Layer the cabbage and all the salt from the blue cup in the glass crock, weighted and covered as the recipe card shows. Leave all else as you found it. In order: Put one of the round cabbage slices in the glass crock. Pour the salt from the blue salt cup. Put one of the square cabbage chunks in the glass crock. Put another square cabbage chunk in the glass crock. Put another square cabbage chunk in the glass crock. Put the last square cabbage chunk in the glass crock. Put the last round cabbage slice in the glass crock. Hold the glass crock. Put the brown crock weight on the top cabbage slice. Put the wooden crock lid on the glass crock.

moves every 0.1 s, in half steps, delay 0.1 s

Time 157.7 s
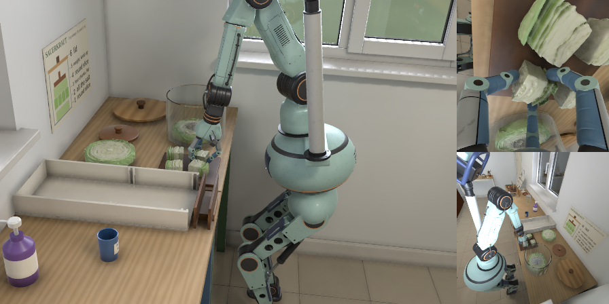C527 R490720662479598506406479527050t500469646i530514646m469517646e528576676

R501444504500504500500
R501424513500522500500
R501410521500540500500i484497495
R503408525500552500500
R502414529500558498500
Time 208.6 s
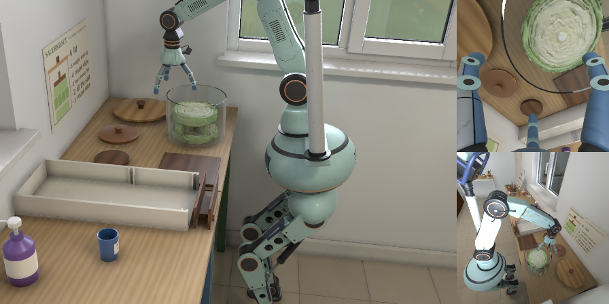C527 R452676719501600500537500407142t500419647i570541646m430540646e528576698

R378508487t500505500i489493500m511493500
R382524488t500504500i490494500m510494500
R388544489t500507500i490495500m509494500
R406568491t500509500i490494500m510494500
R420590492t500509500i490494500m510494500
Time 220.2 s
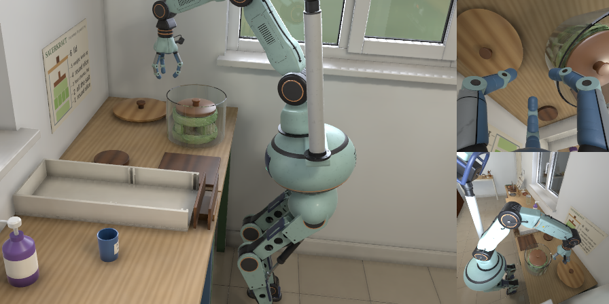C527 R446678752501600498537497407056t500464647i531518647m469518647e515588714

R430578556
R430582556
R437578552
R445570545
R458558534503500503500
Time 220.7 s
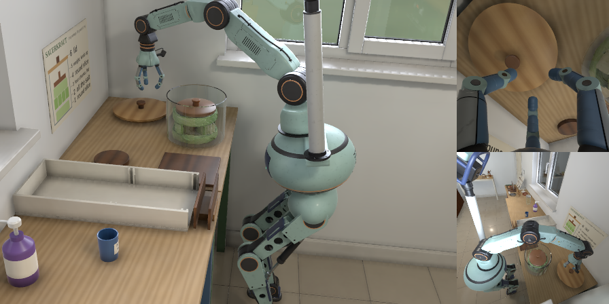C527 R429696765501600499537498407056t500464647i531518647m469518647e501609724

R473544521
R486528509
hold
hold
hold
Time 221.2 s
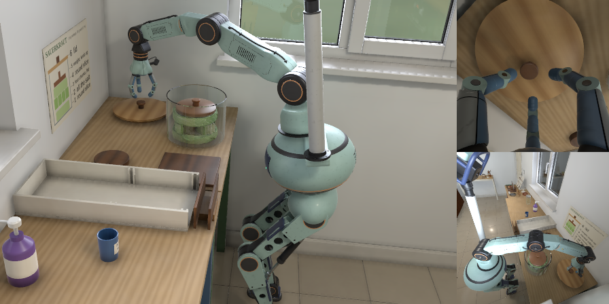C527 R422706771500600500537500407056t500464647i531518647m469518647e495622729

R498516508
R497534514
R499546512
R501548506
R500544502
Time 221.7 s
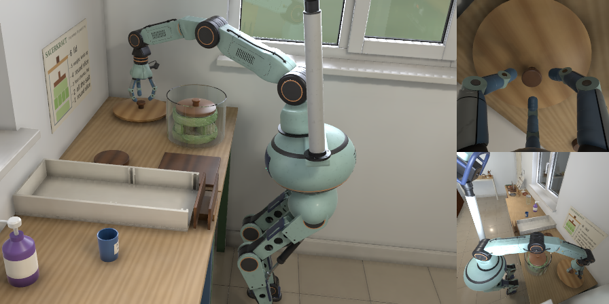C527 R422714773500600500537500407056t500464647i531518647m469518647e494627730

R498538500
R498522500
hold
hold
hold
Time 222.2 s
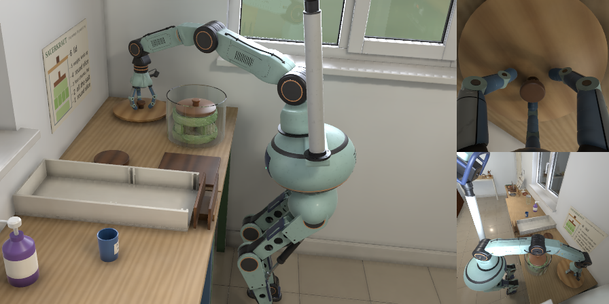C527 R422720773500600500537500407056t500464647i531518647m469518647e493630731

hold
hold
hold
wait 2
Rt500503500i496498500m503498500
Rt500512500i489493500m511494500
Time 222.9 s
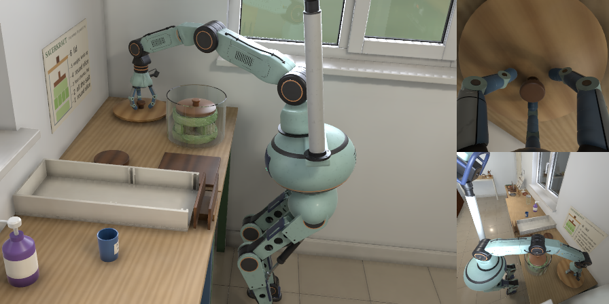C527 R422720773500600500537500407055t500465647i530518647m469518647e493630731

Ri489493500
Rt500512500i489493500m511494500
Rt500512500i489494499m511494500
Rt500504499i494496498m506497498
Rt500509495i487492492m514492492
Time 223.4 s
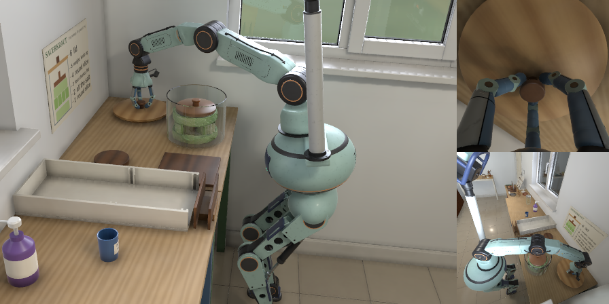C527 R422720773500600500537500407023t500481647i516509647m481511648e493630731

Rt500511493i485492490m517489489
R502498500i486493492
R502478498t500511495m517490491
R503452497
R510424492500500500500t500512494i483492490m519489488
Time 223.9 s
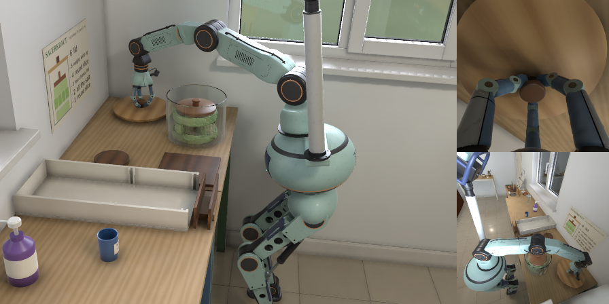C527 R422718773500600500537500407018t500483644i514507645m483510646e494629731

R520400484t500514493i481491488m522487486
R525388479498500500500t500515492i479489486m524486484
R528382476i479490486
R530382476498500498500
R532384474
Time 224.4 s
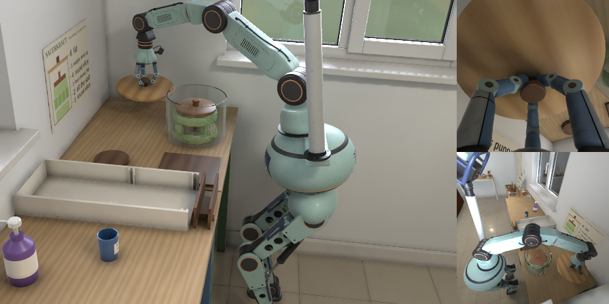C527 R429687767500600499537499407018t500484644i513507644m483510646e503606724

R545392465497500497500
R558406452
R573434439
R586466429496500499500
R593484423
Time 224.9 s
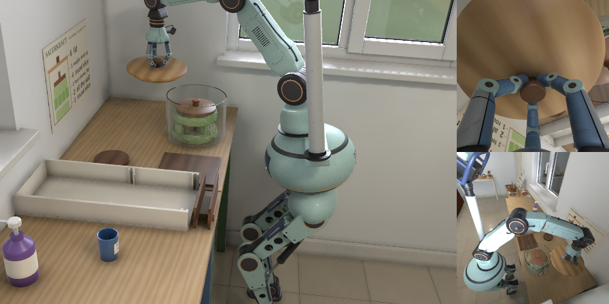C527 R446667753500600497537497407017t500484644i513507644m483510646e520584712

R593494423
R593500423497500497500
R591502422
R586506425
R583510431498500498500
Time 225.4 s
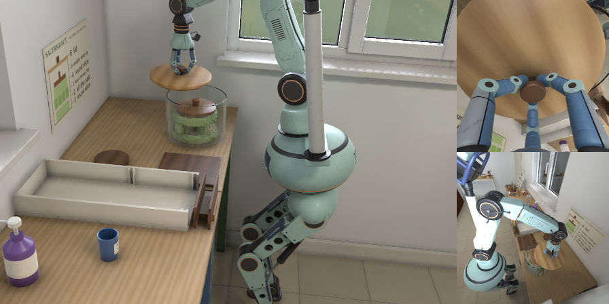C527 R469667733501600496537496407017t500484644i513507644m483510646e538571701

R568512445497500497500
R548510460t500514493i479491486m525486483
R526506477
R508500492
hold
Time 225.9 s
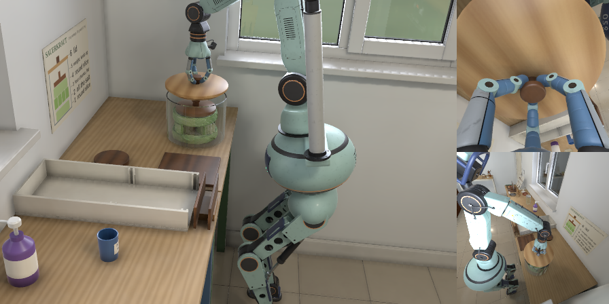C527 R483670722502600495537494407017t500484644i513507644m483510646e552566693

hold
hold
hold
hold
hold
hold
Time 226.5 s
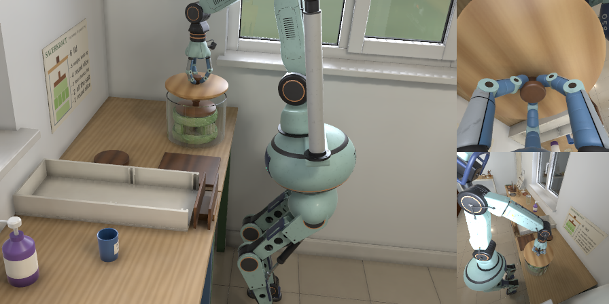C527 R482670722502600494537494407017t500484644i513507644m483510646e551566693

hold
Ri478492487
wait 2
R502508500
R502524502
R502530502
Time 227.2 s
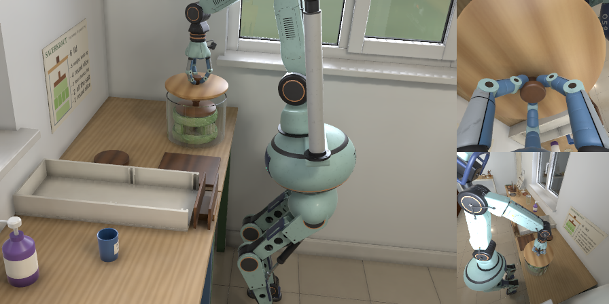C527 R482671722502600494537494407017t500484644i513508644m483510646e551566693

R502524500
R500520498
R500518498t500513494m526486482
R502512500
hold
